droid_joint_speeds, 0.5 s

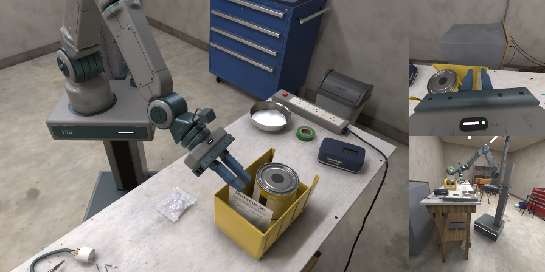R joints -45 29 -3 112 153 27 19, 518 477 1084, 52 73 -45, 82 -57 2, 18. Torso joints 569. Camera 933 396 1589, -74 0 -67, -1 100 1

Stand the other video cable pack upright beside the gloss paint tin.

[0.16, -0.29, 0.31, 0.32, -0.76, -0.31, 0.19, 0.00, 0.000]
